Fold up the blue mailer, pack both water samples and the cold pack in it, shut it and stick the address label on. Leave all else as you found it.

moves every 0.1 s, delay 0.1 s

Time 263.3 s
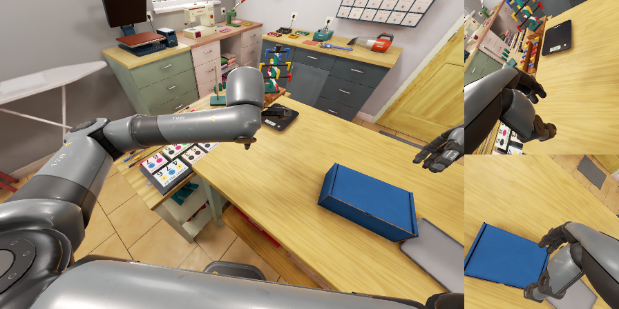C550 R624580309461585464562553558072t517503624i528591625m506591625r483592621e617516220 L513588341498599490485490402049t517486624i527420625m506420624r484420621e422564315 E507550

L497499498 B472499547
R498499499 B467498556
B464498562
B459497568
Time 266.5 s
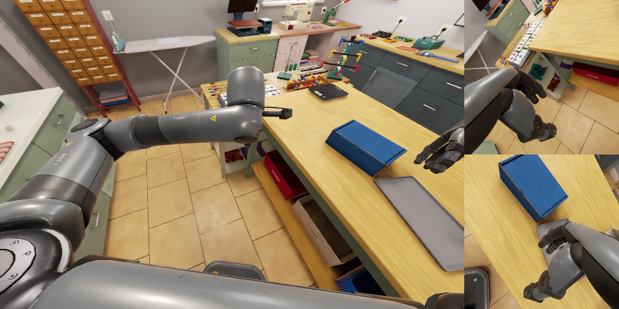C550 R624579309461585465562553558072t517503624i528591625m506591625r483592621e617516227 L514588342498599490485490402049t517486624i527420625m506420624r484420621e420565318 E507550

R498500504 B462503464
B473502474
R499501505 L499502504 B485502488
R499502506 L498502504 B497501497
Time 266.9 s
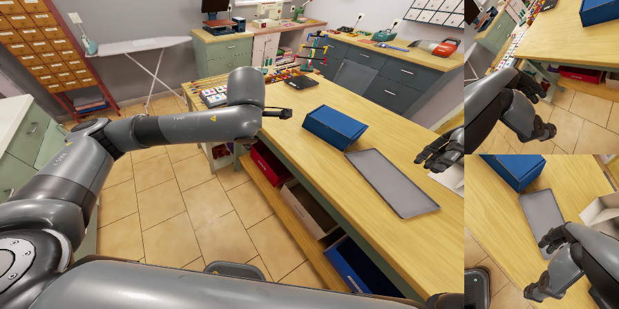C550 R624579309461585465562552558072t517503624i528591625m506591625r483592621e617516222 L514588342498600491485490402049t517486624i527420625m506420624r484420621e422565317 E507550

B509501491
R499501504 L499502504 B519501476
B529500458
R503501500 L504501501 B537499443
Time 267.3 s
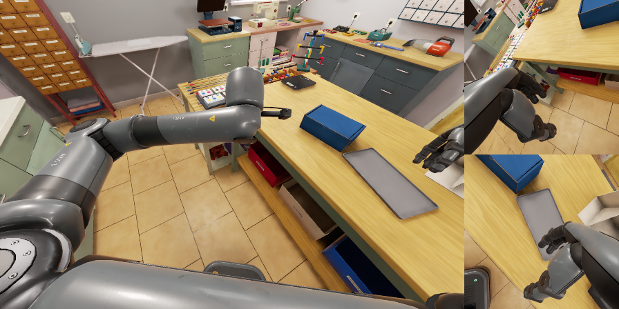C550 R624579309462585464562552558072t517503624i528591625m506591625r483592621e618516221 L514588342499600490485490402049t517486624i527420625m506420624r484420621e422564313 E507550

B545498433
R503502501 B550497428
R501501501 B554496423
L500500501 B558496419
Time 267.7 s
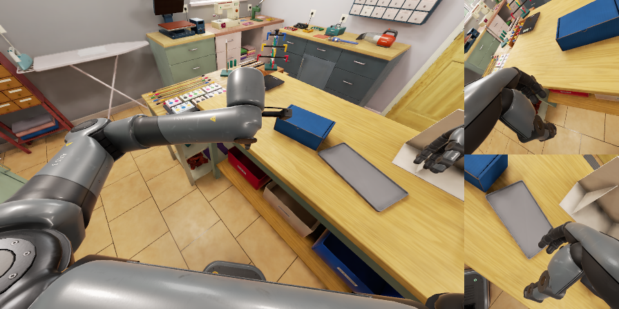C550 R624579309461585464562553558072t517503624i528591625m506591625r483592621e617516220 L514588341499599490485490402049t517486624i527420625m506420624r484420621e423565315 E507550

B559495419
B558495421
B555495425
B549496434
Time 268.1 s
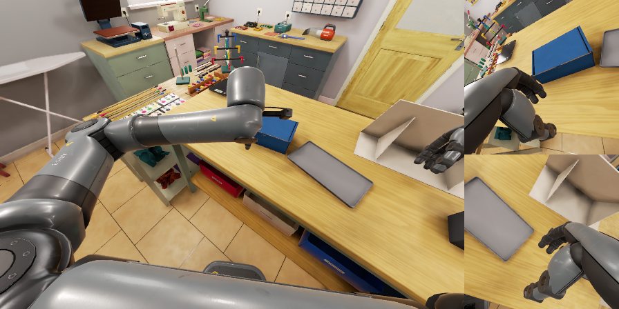C550 R624579308461585464562553558072t517503624i528591625m506591625r483592621e617516219 L514588341498599490485490402049t517486624i527420625m506420624r484420621e422564315 E507550

B543496443
B536497454
B528498466
R499499499 B518498480
